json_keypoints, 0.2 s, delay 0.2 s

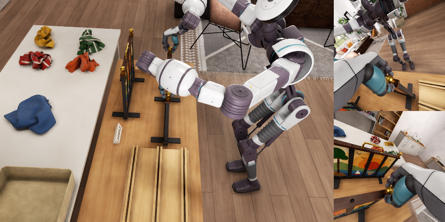R 623 -219 392, -1 1 -100, 70 -72 -1, 20, tips 21 37 153, 34 79 155, 8 77 154. L 691 215 394, 1 1 -100, 87 49 1, 22, tips 21 -37 153, 35 -80 155, 9 -79 154. Base. Camera 884 1495 1453, -11 -73 -67, -99 11 4
{"right": {"points": [624.1, -219.7, 511.7, 609.2, -204.6, 391.9, 637.2, -233.5, 391.5], "thumb": [20.8, 37.5, 152.8], "index": [33.7, 78.8, 155.2], "middle": [8.3, 77.4, 154.3]}, "left": {"points": [690.1, 213.9, 513.8, 709.0, 225.1, 394.0, 672.7, 204.5, 393.6], "thumb": [20.8, -37.3, 153.2], "index": [34.6, -79.9, 155.2], "middle": [8.9, -78.9, 153.9]}, "base": [0.0, 0.0, 0.000]}

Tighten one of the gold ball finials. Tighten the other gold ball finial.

{"right": {"points": [623.9, -220.6, 513.0, 595.6, -220.4, 393.2, 649.9, -219.3, 392.7], "thumb": [20.8, 30.4, 152.8], "index": [33.7, 85.9, 154.8], "middle": [8.3, 85.2, 154.4]}, "left": {"points": [689.2, 216.1, 515.1, 696.5, 241.9, 395.2, 683.2, 190.8, 395.0], "thumb": [20.7, -31.2, 153.2], "index": [33.3, -85.4, 154.2], "middle": [8.9, -84.7, 153.9]}, "base": [0.1, -0.1, 0.001]}
